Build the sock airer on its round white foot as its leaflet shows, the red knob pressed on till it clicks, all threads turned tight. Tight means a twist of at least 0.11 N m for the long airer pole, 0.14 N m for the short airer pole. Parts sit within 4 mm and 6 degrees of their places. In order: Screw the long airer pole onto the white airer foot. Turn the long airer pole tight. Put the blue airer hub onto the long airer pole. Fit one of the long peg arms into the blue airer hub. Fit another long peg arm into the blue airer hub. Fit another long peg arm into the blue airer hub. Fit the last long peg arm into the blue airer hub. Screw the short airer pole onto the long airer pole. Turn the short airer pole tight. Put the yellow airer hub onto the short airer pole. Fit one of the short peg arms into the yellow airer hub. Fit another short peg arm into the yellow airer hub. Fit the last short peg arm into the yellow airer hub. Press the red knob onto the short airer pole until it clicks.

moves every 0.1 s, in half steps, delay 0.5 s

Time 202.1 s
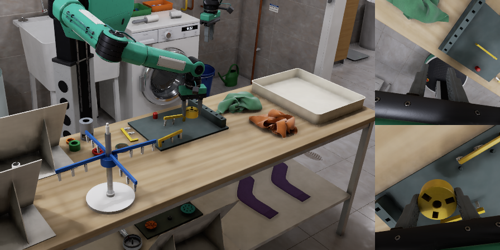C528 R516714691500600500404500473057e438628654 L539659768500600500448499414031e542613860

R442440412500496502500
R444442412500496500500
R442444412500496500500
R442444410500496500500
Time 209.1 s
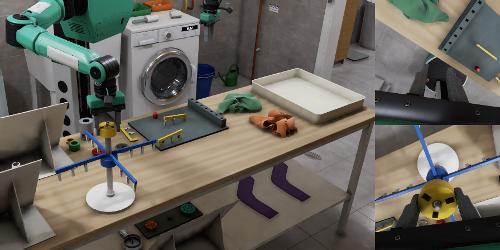C528 R447679581500600500409500459057e370613635 L538659768500600500448500414031e542613860

hold
hold
R498496502
R498494502
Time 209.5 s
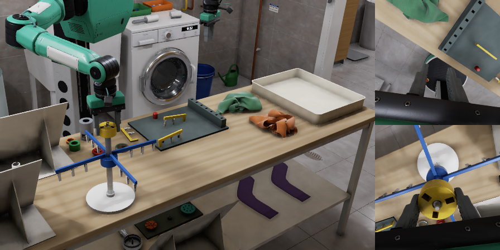C528 R447679581500600500409500459057e370613635 L538659768500600500448500414031e542613860

R498484504
R498470506
R503452514498498500500
R509442528498492500500
R526458561500486500500
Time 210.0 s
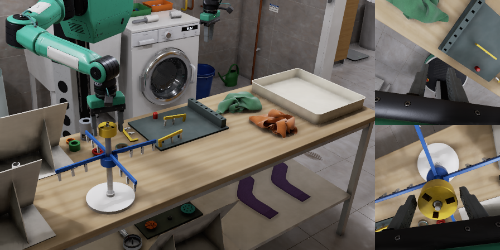C528 R447679581500600500409500459074e370613635 L538659768500600500449500414031e542613860

R542482592500480502500
R548502606498474504500
R548514610500470504460e518496499
R546520610500468502460
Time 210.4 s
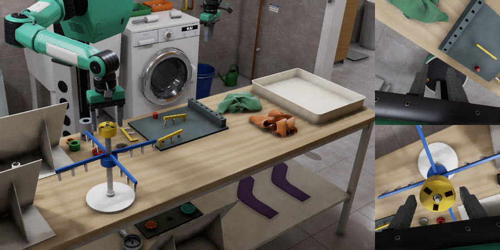C528 R448670584501600499410500457074e368610635 L538659768500600500448500414031e542613860

R546522606500466502463
R546524606500464502500
R548526608500464504500
R546530606500462504500e560504500
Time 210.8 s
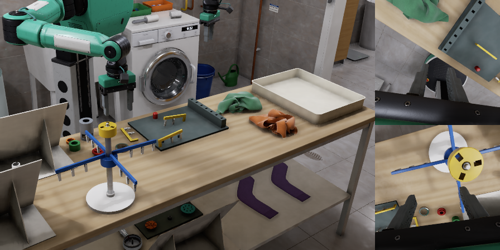C528 R458670606499600498420498440066e370610635 L538659768500600500449500414031e542613860

R546530606500460504500e562498502
R546528604500460504500
R544530604500460504500
R544532602502460504500
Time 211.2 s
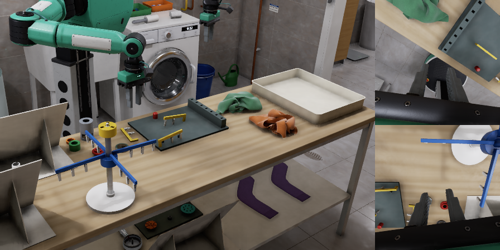C528 R469675629497600497439496421029e378611634 L538659768500600500448500414031e542613860

R544534602502460504500
R546536602500460504500
R544536604502458504500e595512528
R544536604502460504500
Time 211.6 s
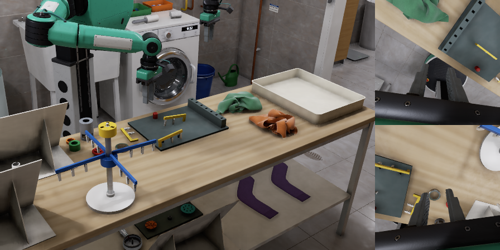C528 R479682649495600496463494407029e393611635 L538659768500600500449500414031e542613860

R544536600502462504500
R542540600502464504500
R542542600502464502500
R542544598502466504500
